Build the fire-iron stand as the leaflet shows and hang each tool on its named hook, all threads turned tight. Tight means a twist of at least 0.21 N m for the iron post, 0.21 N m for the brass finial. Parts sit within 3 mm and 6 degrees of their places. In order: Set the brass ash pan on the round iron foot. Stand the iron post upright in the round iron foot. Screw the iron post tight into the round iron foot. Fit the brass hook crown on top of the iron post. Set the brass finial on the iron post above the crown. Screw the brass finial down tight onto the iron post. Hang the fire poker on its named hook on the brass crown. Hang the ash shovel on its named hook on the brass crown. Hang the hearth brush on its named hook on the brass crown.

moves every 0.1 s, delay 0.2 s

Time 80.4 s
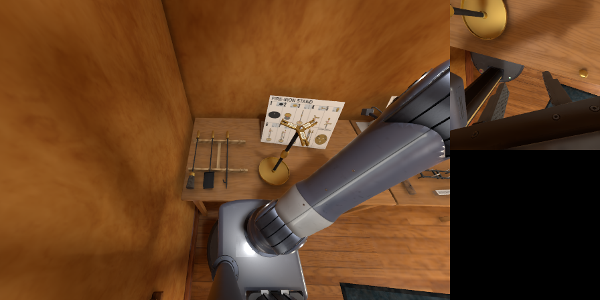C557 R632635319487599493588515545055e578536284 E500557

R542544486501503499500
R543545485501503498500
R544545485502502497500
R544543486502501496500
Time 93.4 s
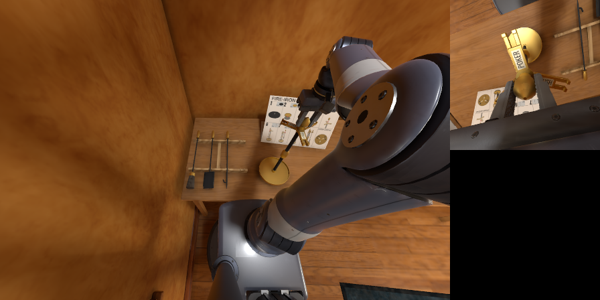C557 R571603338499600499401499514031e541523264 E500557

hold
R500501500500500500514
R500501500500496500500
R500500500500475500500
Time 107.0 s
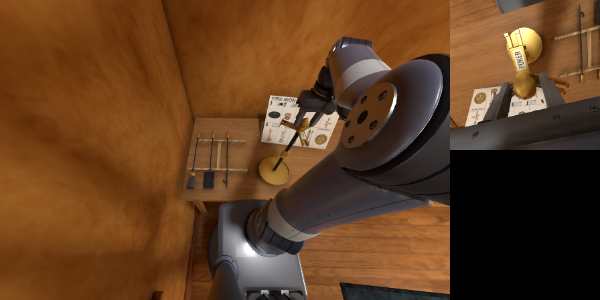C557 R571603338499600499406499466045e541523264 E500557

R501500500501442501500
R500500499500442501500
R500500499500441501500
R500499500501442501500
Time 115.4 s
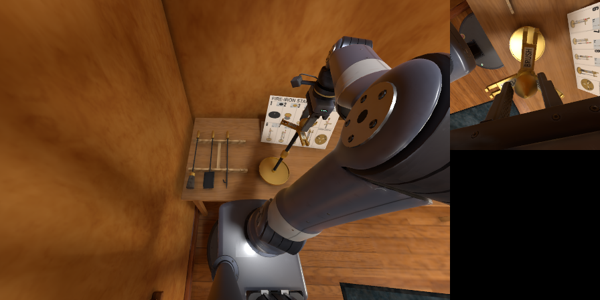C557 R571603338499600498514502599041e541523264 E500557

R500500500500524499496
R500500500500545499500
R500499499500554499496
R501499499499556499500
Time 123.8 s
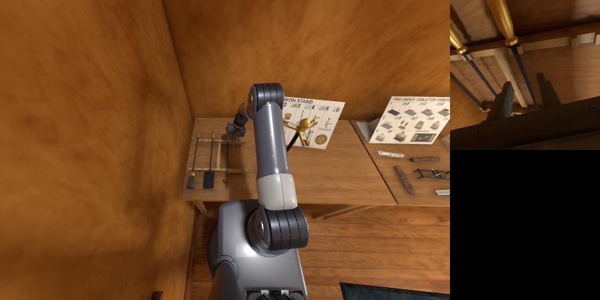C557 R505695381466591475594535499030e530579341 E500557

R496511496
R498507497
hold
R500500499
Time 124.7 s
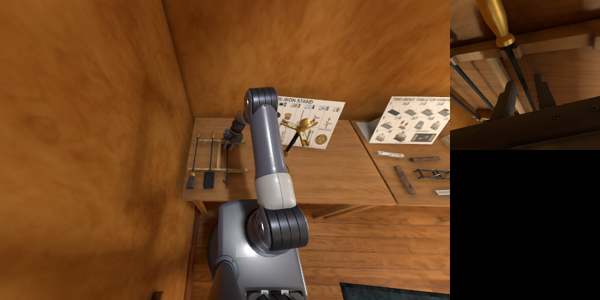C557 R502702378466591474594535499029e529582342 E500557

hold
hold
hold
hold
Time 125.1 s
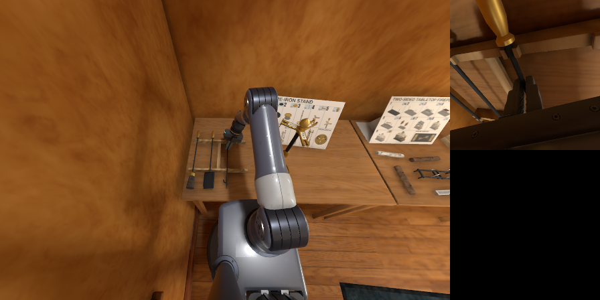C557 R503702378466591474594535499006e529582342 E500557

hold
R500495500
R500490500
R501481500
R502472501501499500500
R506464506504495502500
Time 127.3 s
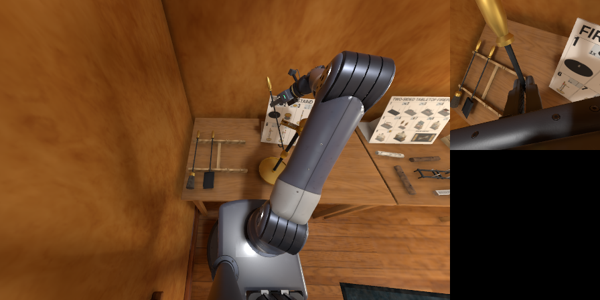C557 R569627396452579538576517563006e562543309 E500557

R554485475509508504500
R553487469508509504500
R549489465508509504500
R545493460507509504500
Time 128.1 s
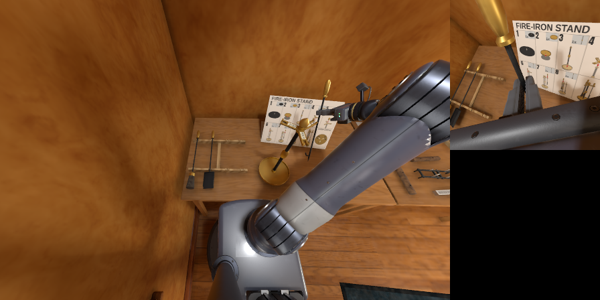C557 R608620368456560567588514546006e578538287 E500557

R501503442507505505500
R487502443508502504500
R474502447508500503500
R462500453509497502500
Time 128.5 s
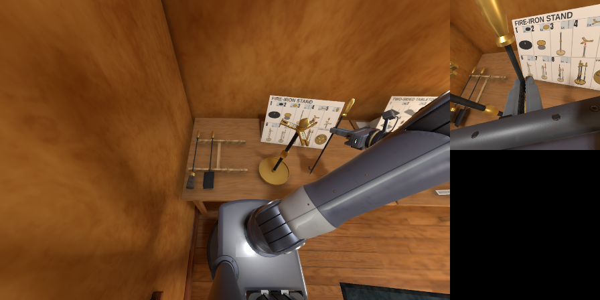C557 R609621340458547578590514540006e578534274 E500557

R453498458509495501500
R446496464510493500500
R443495470510491499500
R445493476509491499500
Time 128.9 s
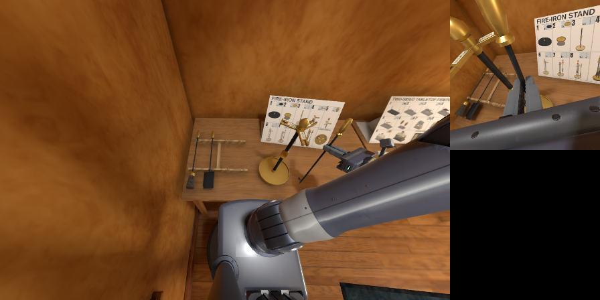C557 R592620324454536581588509546006e572530266 E500557

R452493482508492499500
R464495487506494499500
R477496492504495500500
R488498497
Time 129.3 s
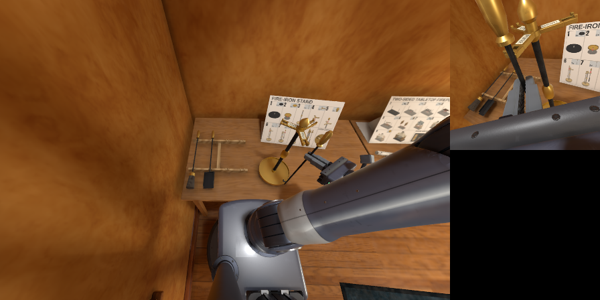C557 R572618315447527580583501555006e565527262 E500557

hold
hold
hold
hold
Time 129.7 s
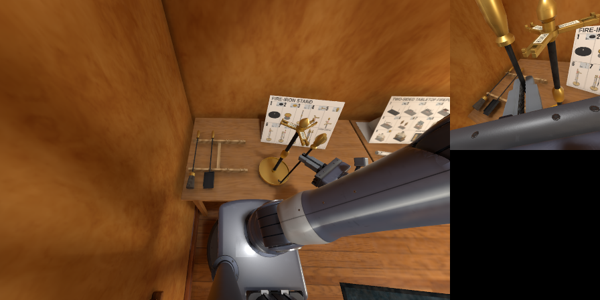C557 R569617315444526579582500558006e565527262 E500557

hold
R499500500
R499500501
hold
R500500500
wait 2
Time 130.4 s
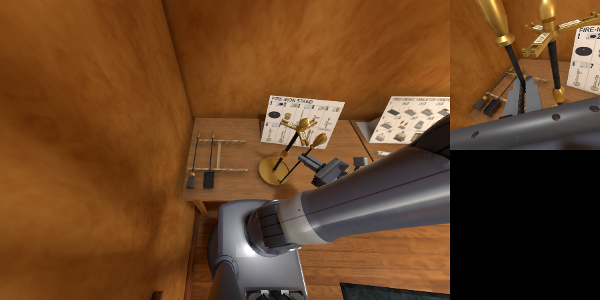C557 R569618315444526579582500558006e565527262 E500557

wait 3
R500501502
R500504504
R500507508
R500508511
R500506513
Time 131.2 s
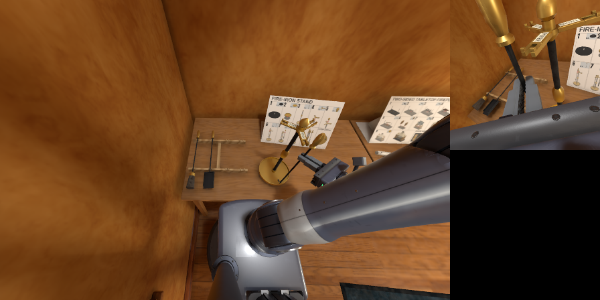C557 R569619316444526579582500558006e567528263 E500557

R500504513
R500503513
R500502513
R500502511
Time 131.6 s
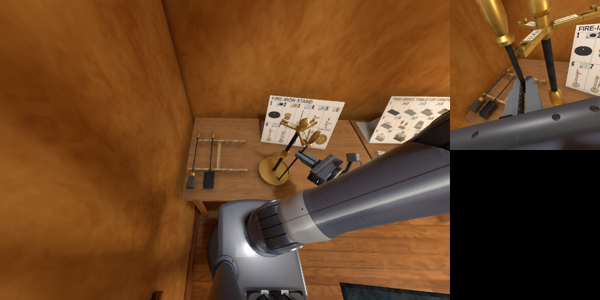C557 R569622322444526579582500558006e570529267 E500557

R500503509
R500505505
R500507502
R500505500
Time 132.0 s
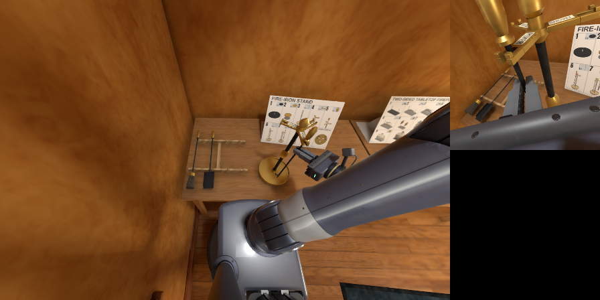C557 R569623326444526579582500558006e572530270 E500557

R500503500
hold
R500501500500499500500
hold
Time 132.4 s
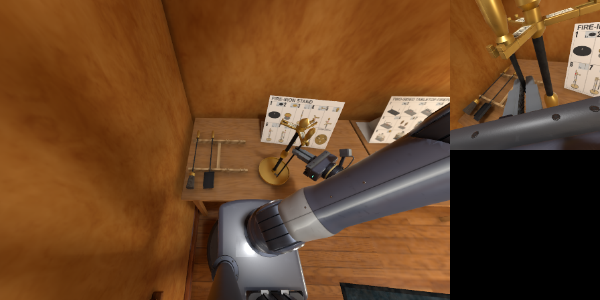C557 R569625327444526579582500558006e574531270 E500557

hold
R500501500500500500520
hold
hold
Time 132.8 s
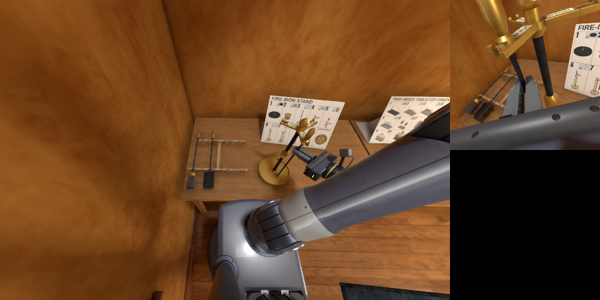C557 R569625327444526578581500559009e574531271 E500557

hold
hold
hold
hold
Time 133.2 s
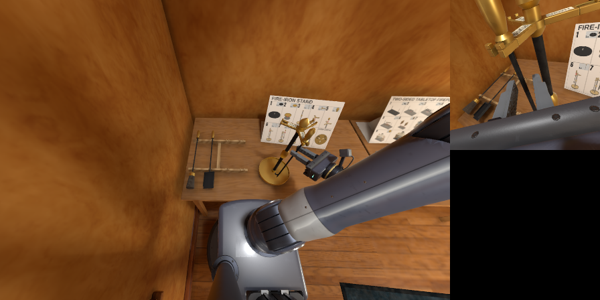C557 R569625327443526578581500559026e575532271 E500557

hold
hold
R502499496
R505497492
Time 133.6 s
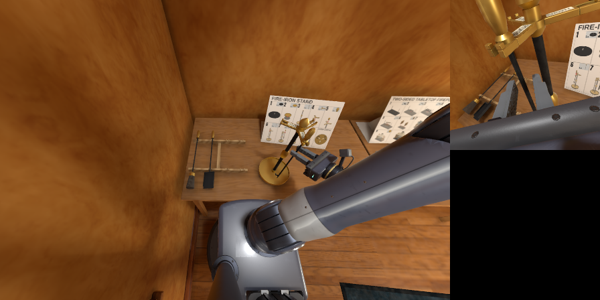C557 R569625327443526578581500559026e575532271 E500557

R509495487
R513494482
R518493479499500500500
R522494480498499500539
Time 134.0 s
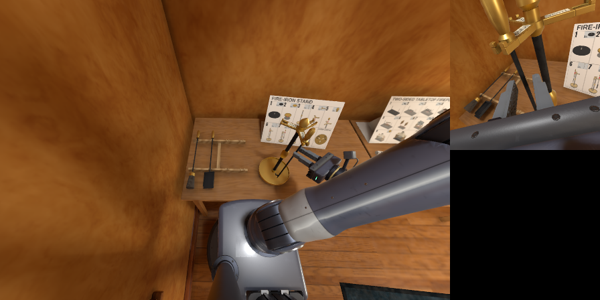C557 R572624322444526578581500558026e575531267 E500557

R527498490496497501500
R531504503492494501500
R534509520488492502500
R536513533484490502500
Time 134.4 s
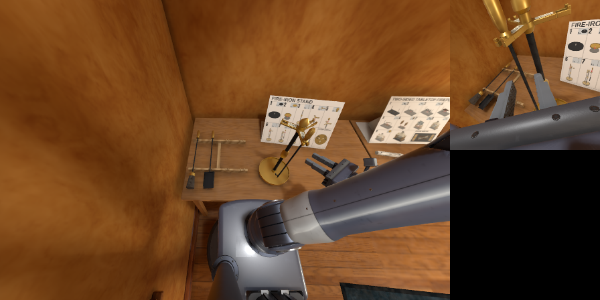C557 R583622316441529575579503561040e578532265 E500557

R531513543481490501500
R525512550479490499500
R513509552478491498500
R504507554476492497500
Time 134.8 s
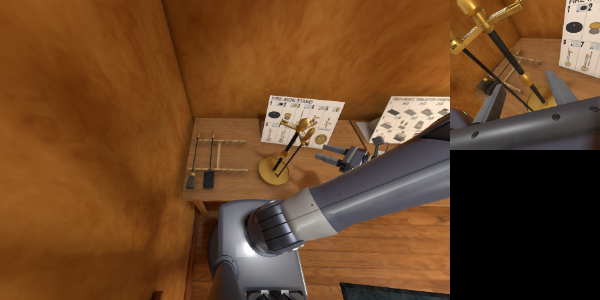C557 R597628331430545556569522569065e586540279 E500557

R494505554475494494500
R485503553474495492500
R475501549475498490500
R468501546476500488500
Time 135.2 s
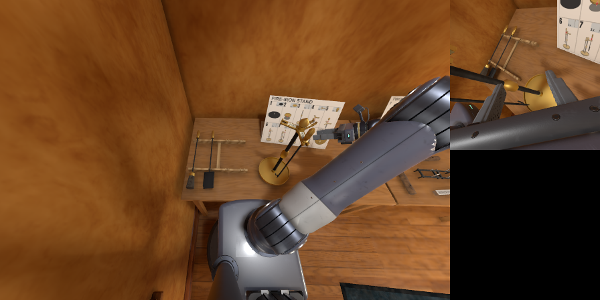C557 R597631358430568522563545563065e584546298 E500557

R462502541477502486500
R458504537478504485500
R454505533481506484500
R453507529484507483500
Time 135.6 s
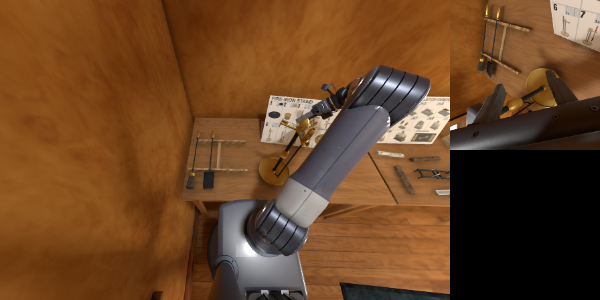C557 R581632376446584495575550544065e572550313 E500557

R450509525486507483500
R448512522489507483500
R448514519492507484500
R447516516494507484500
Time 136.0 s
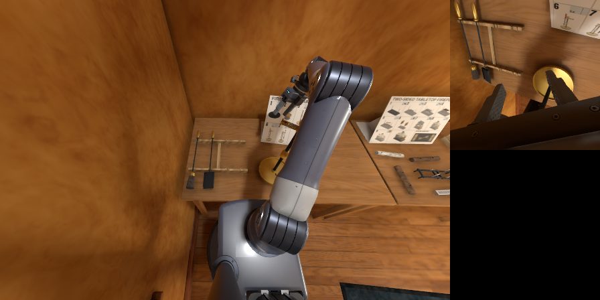C557 R562635387465592481588539527065e557554323 E500557

R448519512496507485500
R446521510497507486500
R446523507499506487500
R446525504501505488500
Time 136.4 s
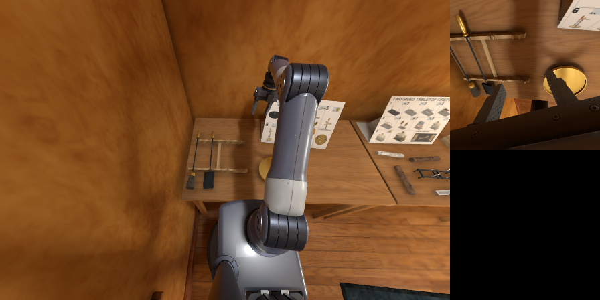C557 R535645394488596476598516513065e540559330 E500557

R447526501501505490500
R449527499502505491500
R449529497503504491500
R449530494503503492500
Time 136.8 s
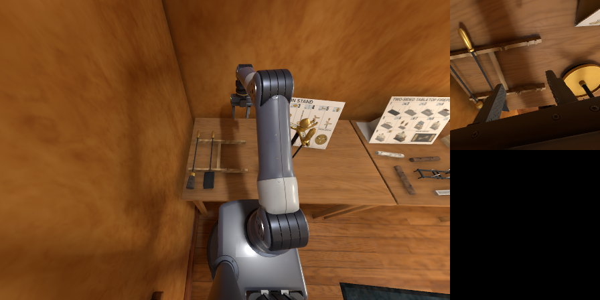C557 R515655396501597477600500507065e525565333 E500557

R450531491504503494500
R452531489504503494500
R458528488504503495500
R464524488504502496500
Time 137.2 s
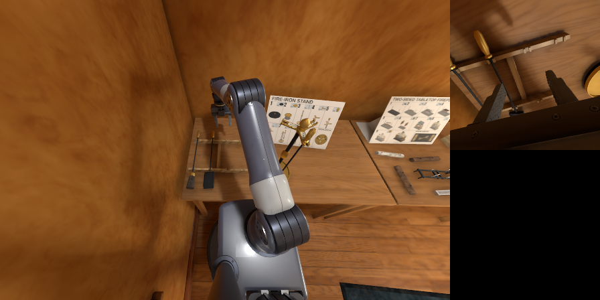C557 R492669393512598481599488501065e509574333 E500557

R475517490503501498500
R485510494
R494505497501500500500
hold
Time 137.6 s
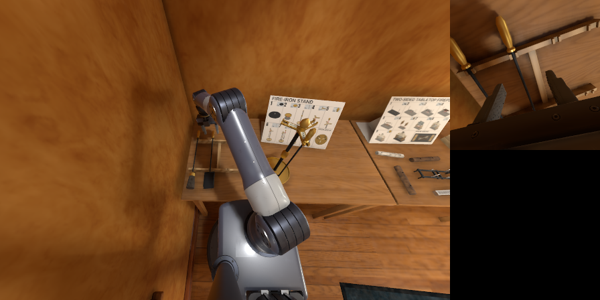C557 R477679388517597485598483498065e501579332 E500557

hold
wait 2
R501498498
R502498498
hold
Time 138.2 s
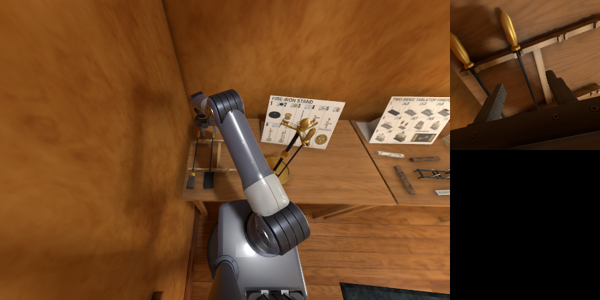C557 R477679388517598486598483498065e500579332 E500557

hold
hold
R501503496500500500465
R501508493
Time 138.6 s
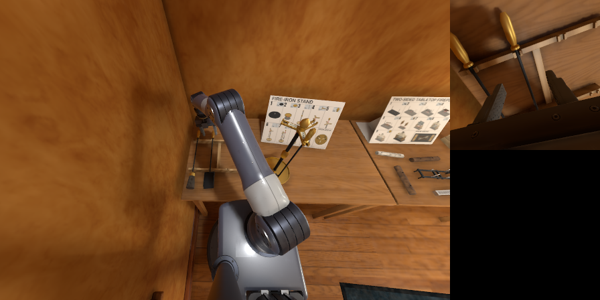C557 R477679388517598486598483498065e500578332 E500557

R501516488
R502522485
R502525484
R503525486
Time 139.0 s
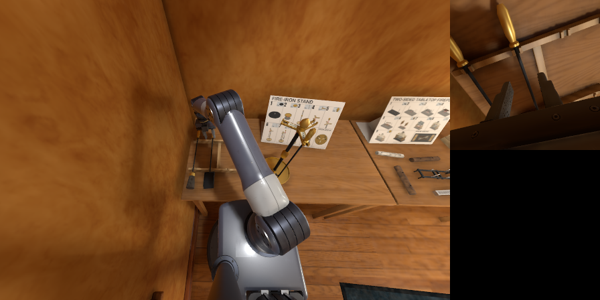C557 R477687383517598486598482498030e499579332 E500557

R504523490
R504520493
R504517495
R503515496
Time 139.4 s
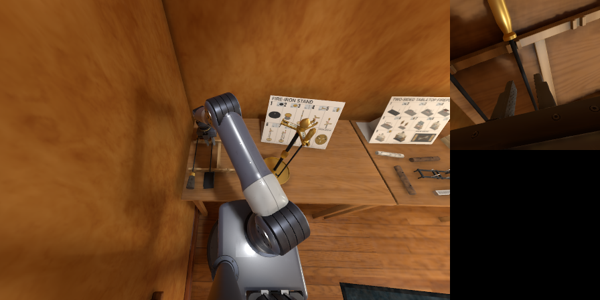C557 R478697380517598486598482498030e498583333 E500557

R503510498
R502506499
R502503499
R501500499
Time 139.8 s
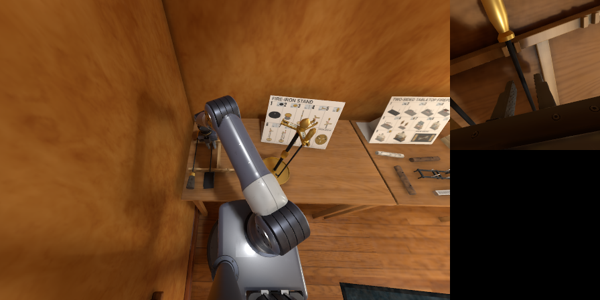C557 R479702379517598486598482498030e498586334 E500557

hold
hold
R501499499500500500470
hold
hold
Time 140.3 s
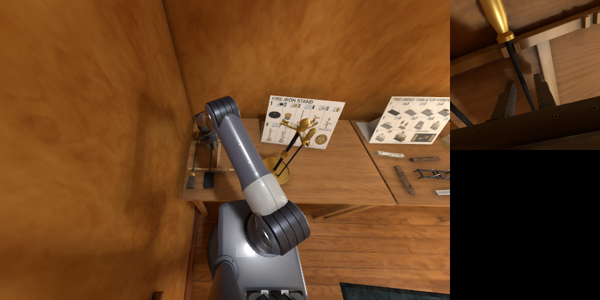C557 R479702379517597486598482498023e498586334 E500557

hold
hold
hold
hold
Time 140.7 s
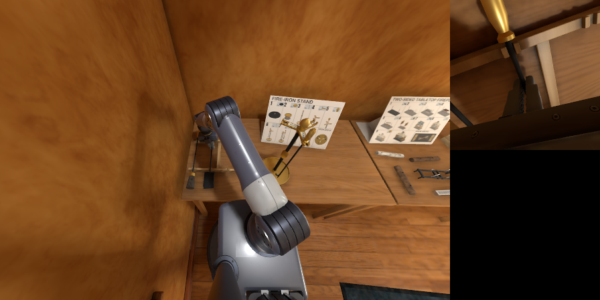C557 R479702379517597486598482498006e498586334 E500557

hold
R501495499
R501489499
R500480500500499501500
R499471500499497502500
R497461503498492506500
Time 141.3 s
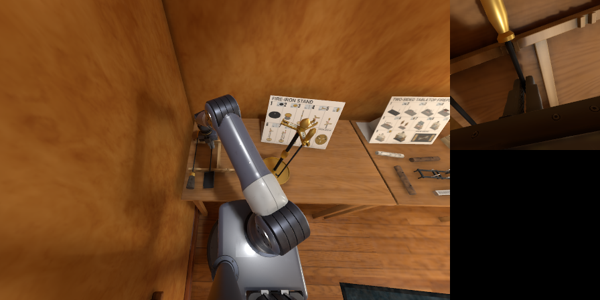C557 R479698379517598487599483499006e498583333 E500557

R495454506498485511500
R494448509498477516500
R494444510498471520500
R496438512500468523500
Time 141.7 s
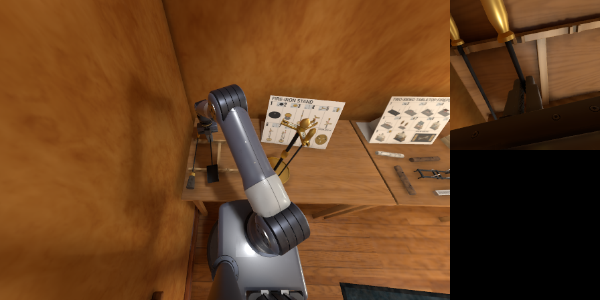C557 R476676382501599486596502528006e504570329 E500557

R500438510502467523500
R502436508504466523500
R504437505505467523500
R505438501507467524500
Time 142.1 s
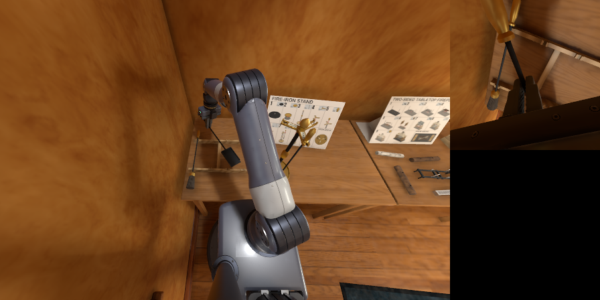C557 R476652386478596485570527567006e515557324 E500557

R506439498508467524500
R505444496508470522500
R504453495508475519500
R503466495506482514500
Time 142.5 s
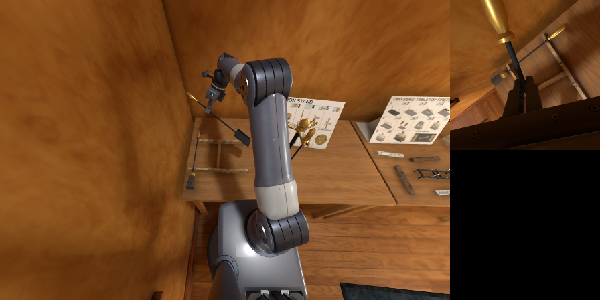C557 R478626386454586479518533593006e524550320 E500557

R502478496503489509500
R501490498501495504500
hold
hold
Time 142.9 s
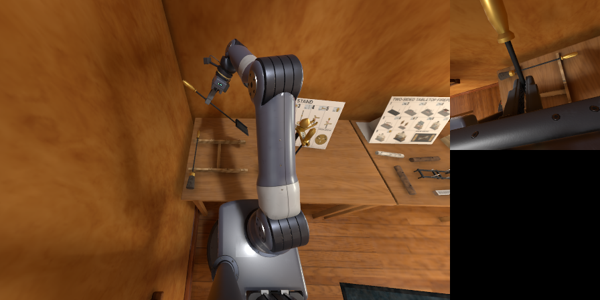C557 R478616385445580474495528596006e526549320 E500557

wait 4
R501499498
hold
hold
hold
B500498500
B499494500
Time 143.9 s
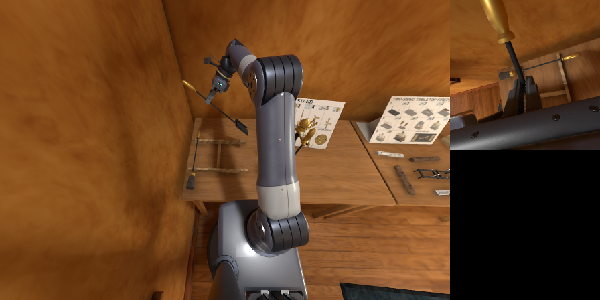C557 R478616385446580474495528596006e526549320 E500557

B497487500
B496480500
B495473501
B494467501
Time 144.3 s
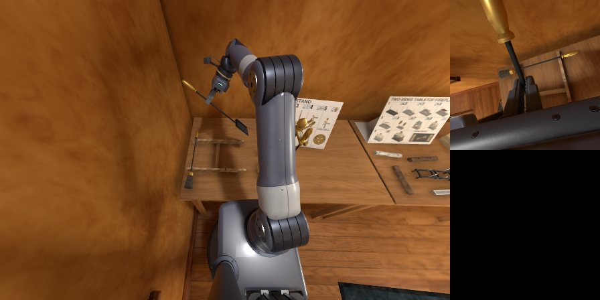C557 R479616385446580474495528596006e525549320 E500557

B493461500
B491456500
B490451501
B490446501
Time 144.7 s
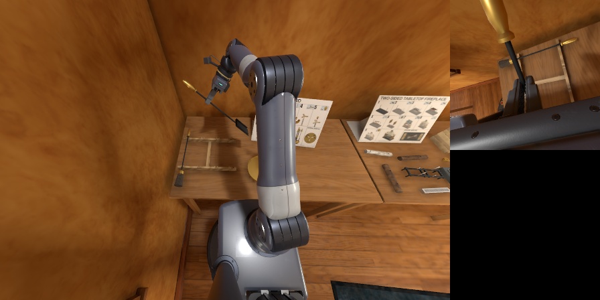C557 R478616384446580474495528596006e527549319 E500557

B489442501
B488439501
B488436501
B488434501
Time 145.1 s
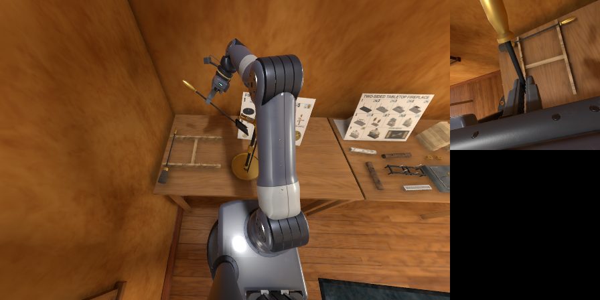C557 R478616385445580474495528596006e526549320 E500557

B487432501
B487431501
B486429501
B486429501
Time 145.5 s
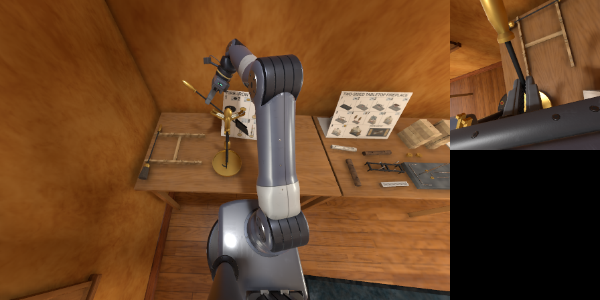C557 R478616385446580474495528596006e523549320 E500557

B487430501
B488433501
B488435501
B488437501
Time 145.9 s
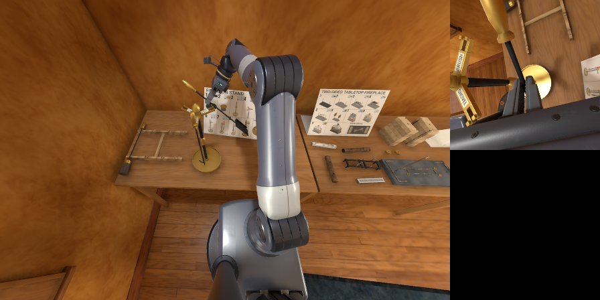C557 R478616385446580474495528596006e523549320 E500557

B489442501
B489446501
B490450500
B491455500
